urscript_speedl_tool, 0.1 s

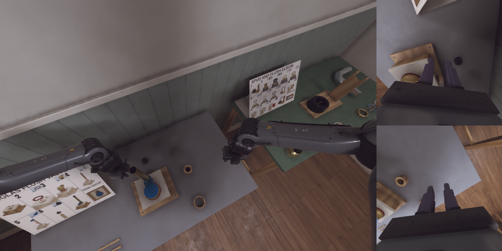R 200 742 207, -1 100 1, 100 1 -3, 24. L -319 802 156, 0 100 -1, 0 1 100, 26. Base. Head 0 62. Camera 960, 0 88 47, 100 0 0

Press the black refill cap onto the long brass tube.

speedl(in_tool([0.000, 0.000, 0.000, 0.00, 0.00, 0.00]), a=5) # right
rq_move(189) # right
speedl(in_tool([-0.077, 0.170, 0.132, 0.00, 0.00, 0.00]), a=5) # left
rq_move(185) # left
set_base([0.000, 0.000, 0.00])
set_head([0.00, 0.00])
